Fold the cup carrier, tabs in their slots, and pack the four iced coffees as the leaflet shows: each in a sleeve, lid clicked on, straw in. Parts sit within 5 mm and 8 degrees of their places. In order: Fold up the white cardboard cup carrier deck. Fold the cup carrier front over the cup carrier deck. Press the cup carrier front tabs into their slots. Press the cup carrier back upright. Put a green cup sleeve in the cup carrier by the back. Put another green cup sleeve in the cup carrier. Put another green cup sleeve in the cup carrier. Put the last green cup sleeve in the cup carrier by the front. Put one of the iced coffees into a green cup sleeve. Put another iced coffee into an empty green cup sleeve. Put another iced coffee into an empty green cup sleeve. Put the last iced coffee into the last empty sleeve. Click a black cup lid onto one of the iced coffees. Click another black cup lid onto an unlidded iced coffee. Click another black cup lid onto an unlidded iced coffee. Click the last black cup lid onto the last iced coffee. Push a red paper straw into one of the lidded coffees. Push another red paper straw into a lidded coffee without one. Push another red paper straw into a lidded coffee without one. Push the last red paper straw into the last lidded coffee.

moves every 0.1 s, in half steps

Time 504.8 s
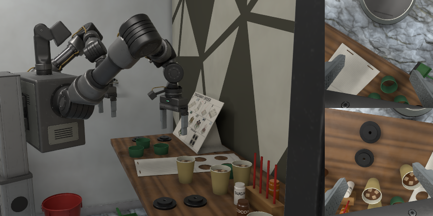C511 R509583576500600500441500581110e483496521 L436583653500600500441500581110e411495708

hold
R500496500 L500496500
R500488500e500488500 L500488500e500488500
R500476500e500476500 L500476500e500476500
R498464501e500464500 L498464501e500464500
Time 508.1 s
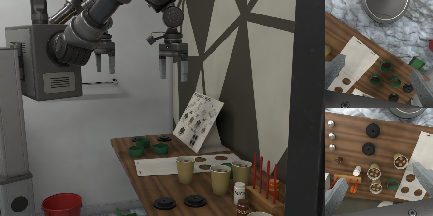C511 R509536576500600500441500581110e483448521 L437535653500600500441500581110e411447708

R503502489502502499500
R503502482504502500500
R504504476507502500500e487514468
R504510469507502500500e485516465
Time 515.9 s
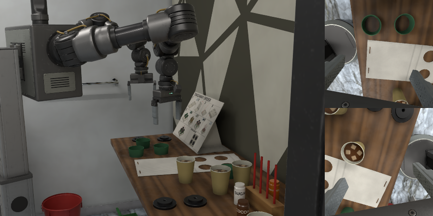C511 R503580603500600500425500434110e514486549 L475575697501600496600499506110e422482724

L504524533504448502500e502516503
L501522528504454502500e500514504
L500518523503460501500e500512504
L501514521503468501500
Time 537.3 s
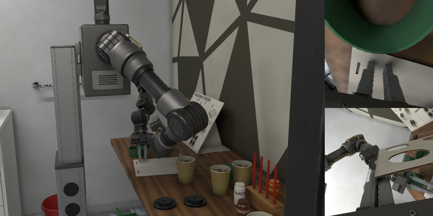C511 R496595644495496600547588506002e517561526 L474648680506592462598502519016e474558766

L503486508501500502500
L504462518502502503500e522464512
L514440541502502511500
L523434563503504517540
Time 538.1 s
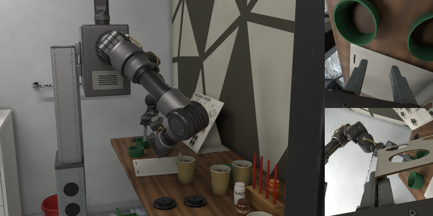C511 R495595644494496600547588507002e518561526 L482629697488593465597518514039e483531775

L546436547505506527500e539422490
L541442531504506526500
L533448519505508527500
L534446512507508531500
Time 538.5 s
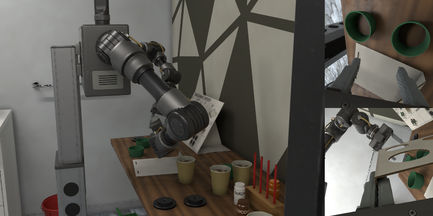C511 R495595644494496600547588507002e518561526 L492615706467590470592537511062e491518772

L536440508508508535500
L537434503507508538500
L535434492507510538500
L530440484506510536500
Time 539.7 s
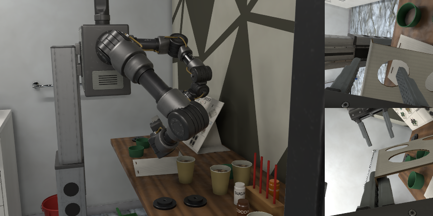C511 R495595644494495600547588507002e518561526 L501593681419558488557582508062e520509722

L496500467e507500462
L497500488499500503500e503500486
hold
hold
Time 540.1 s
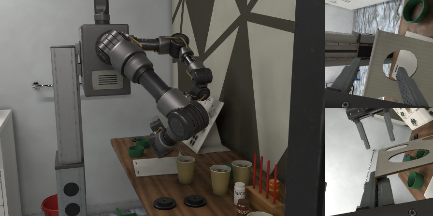C511 R495595644494496600547588507002e518561526 L500593677417555489554584508062e521509717

hold
hold
L487506499
L473514498500500500490
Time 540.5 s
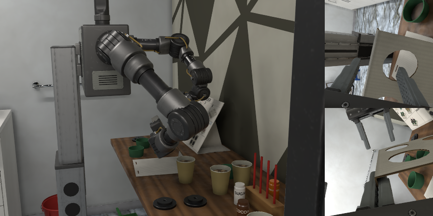C511 R495595644494495600547588507002e518561526 L500593676417555488554584508062e521509717

L465520496
L465522496
L469520496
L473518495
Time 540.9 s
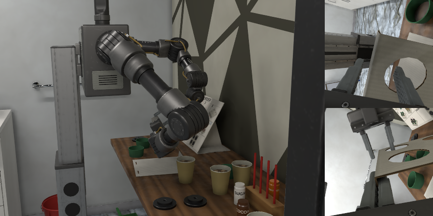C511 R495595644494496600547588507002e518561526 L493597676417555488554584508052e520515722

L483510496
L493504500
hold
L500500500500500500460
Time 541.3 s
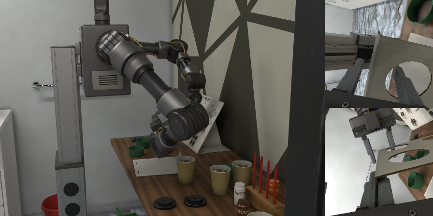C511 R495595644494496600547588507002e518561526 L491599675417555488554583508052e519516723

L500500500500500500460
L500500500500500500460
L500500500500500500460
L500500500500500500471
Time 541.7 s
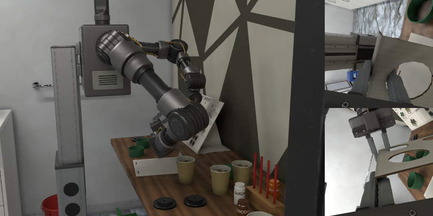C511 R495595644494496600548587507002e518561526 L491598675417555488554584507025e519516723

hold
hold
hold
R498500501499500503524
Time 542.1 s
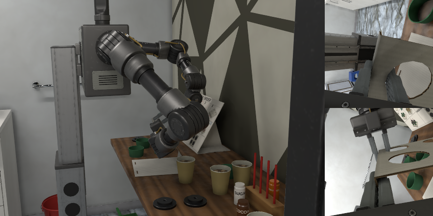C511 R496595644494495600549587507002e518561526 L491598675416553488553585507024e520517722

hold
R500500500
hold
R502500485499500503500
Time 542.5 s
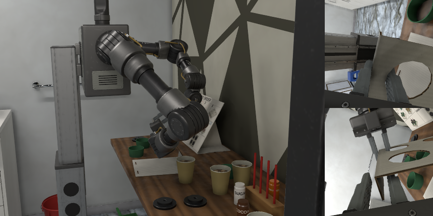C511 R495595644494496600549587507026e518561526 L491599675417555488554584507023e519516723

R503502460
R508502438e476472447
R515504429498500501500e472466440
R525506442493504507500 L497502499502500496500
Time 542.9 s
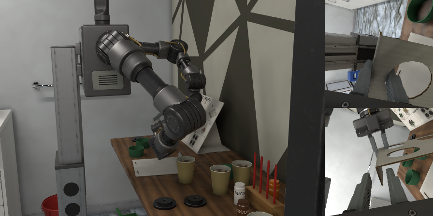C511 R497595633494496600547588506026e514556517 L491599675417555488554584507023e519516723

R536508463481510519500 L493504500501500494500
R552512481470516531500 L488508500502500492500
R571514489460522542500 L486512500503500489500
R586518486454526548500 L483516499503500486500
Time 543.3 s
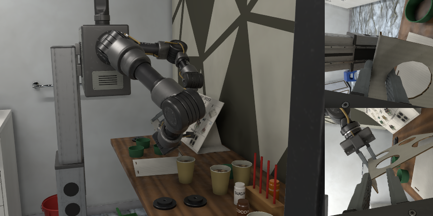C511 R507598628503515599529595485026e514548510 L489600675420559489558581508023e519517726

R588520485451528550500 L479520497502500485500
R584524490451526550482e548436512 L478522495504500483500
R580526499451526550500e567436536 L477522498503500482500
R577532510451526550500 L478522499503500482500
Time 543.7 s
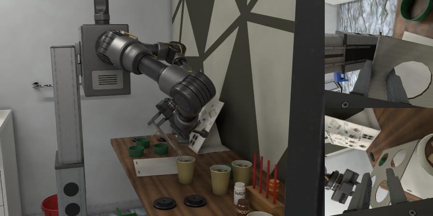C511 R522602626509545589495589456025e522535512 L485604674426567490566574510023e517519730

R575538521449528551500 L478524499503500482500
R570540532450528548500 L480526498504500483500
R564544538450528548500 L480526498504502483500
R546544540456522542500 L483526499504502483500
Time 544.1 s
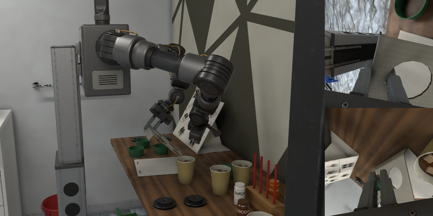C511 R537609630504574567457562434006e540525532 L481609674435576491575565511023e516522732

R529540539465516534500 L483526499504500483500
R512542542476498518500 L485524498502500485500
R498548549487474499500e525512596 L486520497501500487500
R484562562496452486500e517526603 L489516497503500489500
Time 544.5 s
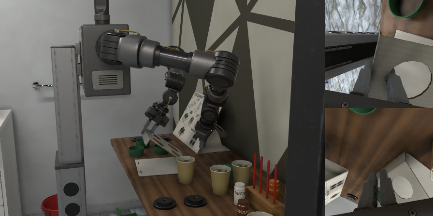C511 R542620640491587549448537423006e549525554 L477614673445583492582556511023e515525732

R473578578500440481500e509542620 L492512498502500492500
R465586583501438478500e499550626 L496508500501500494500
R466582581501442478500
R470564561501454483500
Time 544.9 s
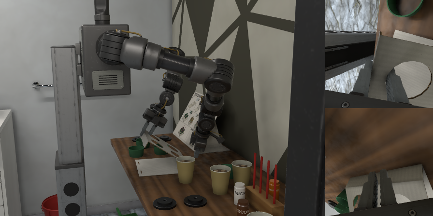C511 R537636656483589543489542410006e549533578 L476616673448585492584552512023e515526732

R475544539500466488500e483538556
R480530517500480493500e485534526 L496506498501500494500
R479524508e489526509 L491520496501500487500
R474522504e491524508 L483536496503500479500
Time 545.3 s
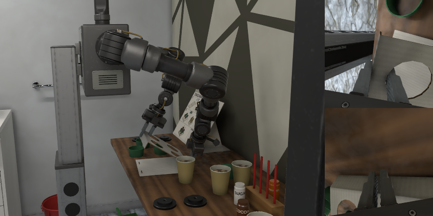C511 R532644661481590540506542409006e546540586 L475618673451587493586549512023e515527731

R472520501 L480550498505500471500
R478514499500500500500 L480558498505502466500e499542461
R487508499 L485562498505500464500
R489506497 L491562496505500464500
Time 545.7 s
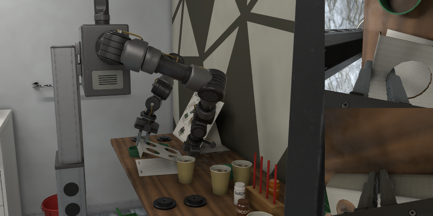C511 R529646662482590540507542410006e545543586 L471629673471596496595529513023e515536726

L494564499505500464500e481572458
L499560498506500465500e475578464
L502552499505500471500e474566467
L504538500504500481500
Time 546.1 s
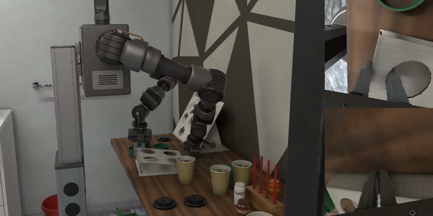C511 R529646662482590541507542410006e545543586 L470639672493600498599507514023e510550718

L506528501
L506522501502500496500
L504520500e489518512
L504514500e487518517
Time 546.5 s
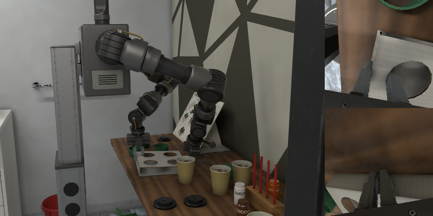C511 R529646662482590541507542410006e545543586 L470645673501600500599499514023e508555716

L504508500
hold
hold
hold
L502504499
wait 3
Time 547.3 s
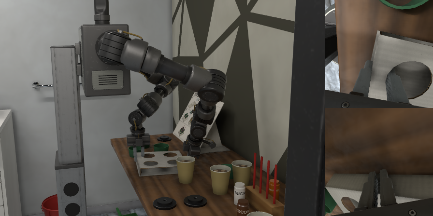C511 R529646662482590541507542410006e545543586 L470646673501600500599499514023e507556718

hold
L504506500
hold
L507506500
hold
L510506501
hold
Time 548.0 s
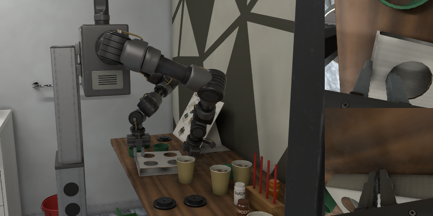C511 R529646662483590541507542410006e545543586 L470646673501600500599499514023e507556718

L512506500
L512506500
L513506501
hold
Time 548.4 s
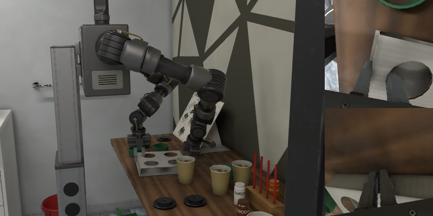C511 R529646662483590541507542410006e545543586 L471646673501600500599499514023e507556719

L512506500
L513506501
hold
L512506500
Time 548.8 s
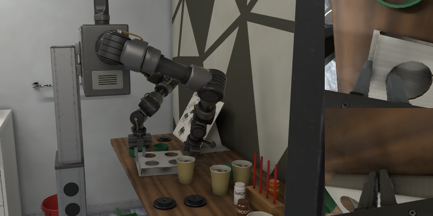C511 R529646662483590541507542410006e545543586 L471646673500600500599500514023e507555719

L509508499
L507510500
L504510500
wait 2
L504508500
L504506500
hold
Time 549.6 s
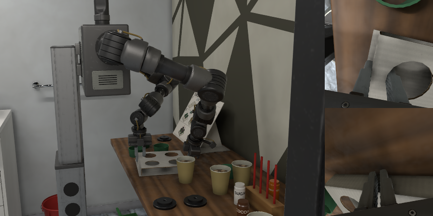C511 R529646662483590541507542410006e545543586 L471646673500600500599500514023e507555719

L507506500
hold
L510506501
hold
L512508500
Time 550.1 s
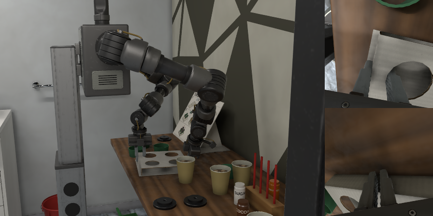C511 R529646662483590541507542410006e545543586 L472646673500600500599500514023e507555719

L509508499
L507510500
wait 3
R488504500 L506508499
R491504501 L506506499
R493504500 L507506500
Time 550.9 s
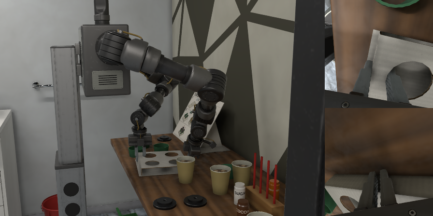C511 R529646662483590540507542410006e545543586 L472646673500600500599500514023e507555719

R496504500
L509506499
L510506501
hold
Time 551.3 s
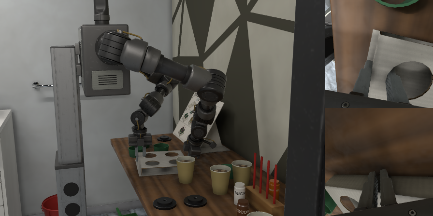C511 R529646662482590540507542409006e545543587 L472646673500600500599500514023e507555720

L510506501
L510506501
hold
hold
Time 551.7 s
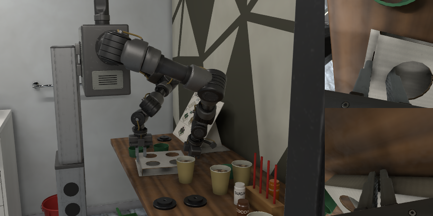C511 R530646662482590540507542409006e545543587 L472646673500600500599500514023e507555720

hold
L504502500499500503519
hold
hold
hold
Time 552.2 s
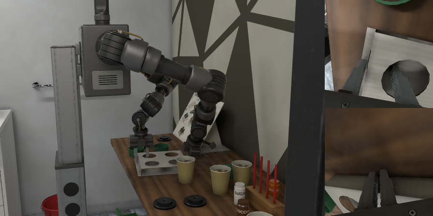C511 R529647662481590540507542409006e545543587 L473647673500600500599500513042e507555720

hold
L500500500
R504488500499500498500 L500488500
R512464500496500498500 L500462500
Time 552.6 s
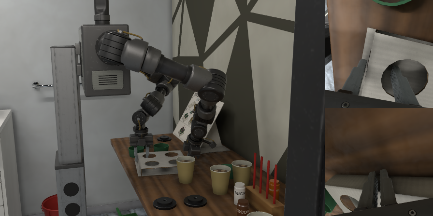C511 R529645662482590540507541409006e545542587 L473645673499600500599501514042e507554720

R522438501487498499500 L500444500
R528416499477496498500 L501438502
R527416497473496498500 L506442513
R521432496475498497500 L516446533e522442519
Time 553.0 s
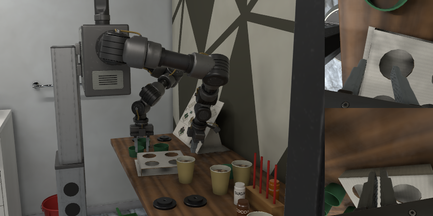C511 R535630661483595526509528404006e549529592 L474633674499600500599501514042e512546718

R522460486476502496500 L526446552
R531484474478508495500 L534440566
R542498462478518495540 L537432574
R546502457479526497540 L539432577502500499500
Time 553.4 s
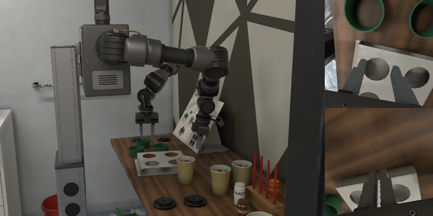C511 R541626656487598513501513401009e550522597 L481620688499600500599501514042e514532732

R545500455481530496540e502486503 L539432577
R545500455482534495540 L540434579
R543500459485534495540 L539436577
R541502460488536496540 L540436579
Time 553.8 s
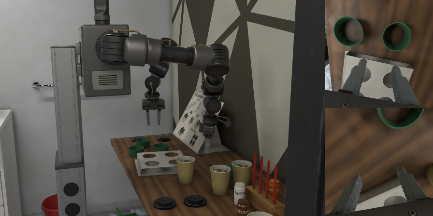C511 R550626647492600504478502402066e550520596 L489607704500600500599500513042e506514754

R540500463491536496540 L540438579
R542500462495538496528 L542438582
R542500462497538495500 L542438582
R542502462499536494500 L541440580
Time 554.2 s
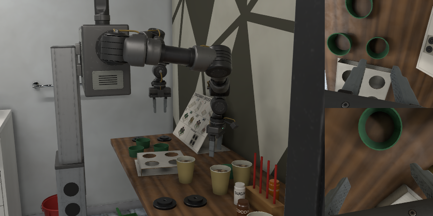C511 R559626639495600502453500412102e551520590 L497594720500600500599500513042e491500772

R545502460497536495500 L541442580e424446555
R549504455497538495500 L542442582
R546510457497534495500 L538448575
R539520464498526497500 L530460559
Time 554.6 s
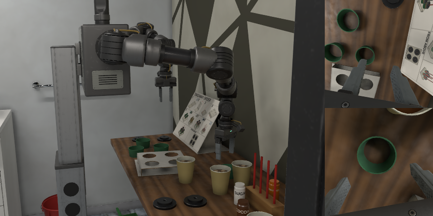C511 R568628631499600501433500425102e551522584 L505583736500600500599500514042e476491782

R526520477499516498500 L519476538
L509488518
hold
hold
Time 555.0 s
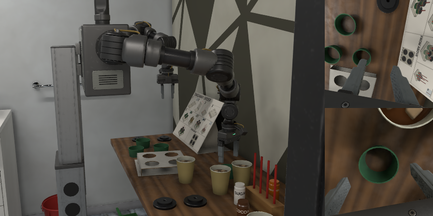C511 R570630629499600500430500429102e551524583 L507580739500600500599500514042e473489784

hold
R500520500
R502542499499500498500
R501554497
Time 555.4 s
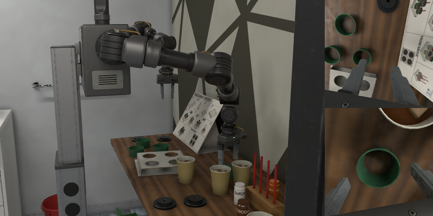C511 R570634629500600500430500429102e550527584 L507580739500600500599500514042e473489783

R502548499
R500542500
R498538501
R498524501
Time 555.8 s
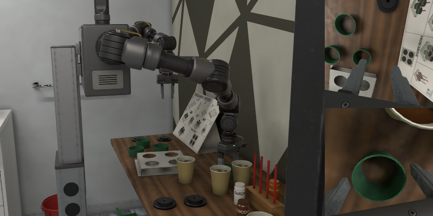C511 R570644629500600500430500429102e548534587 L507580739500600500599500514042e473489783

hold
hold
R502498499500500500472
hold
hold
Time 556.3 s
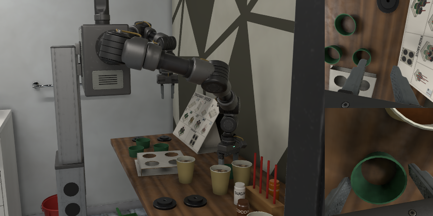C511 R571644629500600500430500429089e548534587 L507580739500600500599500514042e473489783

hold
hold
hold
R500500500500500500493
hold
R500500500500500500504
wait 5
R497474499e510476496
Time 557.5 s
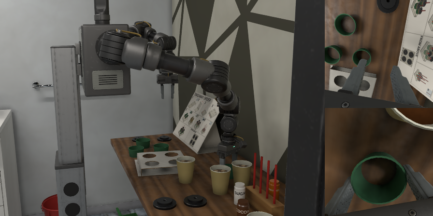C511 R571644629500600500430500429079e548534587 L507581739500600500599500514042e473489783

R498446501
R498418504
R492402510
R486394518
